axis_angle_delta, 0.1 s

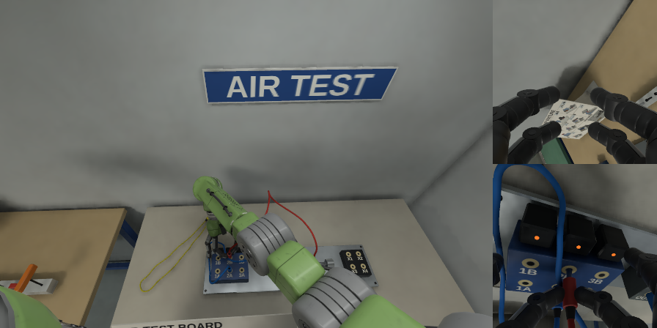R 414 76 82, -43 -25 -87, 45 -89 4, 110, tips 18 -72 146, 18 54 151, -18 6 145, -18 -17 147. L 297 717 487, 59 49 -65, -50 -41 -76, 26, tips 18 21 146, 18 -21 147, -18 -21 147, -18 21 147. Base. Camera 112 6 865, 68 2 -73, 3 -100 0

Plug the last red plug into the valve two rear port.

right position: 0.1 0.0 -0.9; rotation: 0.14 -0.99 -0.06 0.2; thumb: 0.0 0.0 0.0; index: 0.0 0.0 0.0; middle: 0.0 -3.3 -2.2; ring: 0.0 3.9 -2.4
left position: 0.0 0.0 0.0; gripper: 2.6; index: 0.0 0.0 0.0; middle: 0.0 0.0 0.0; ring: 0.0 0.0 0.0
base: 0.0 0.0 0.0
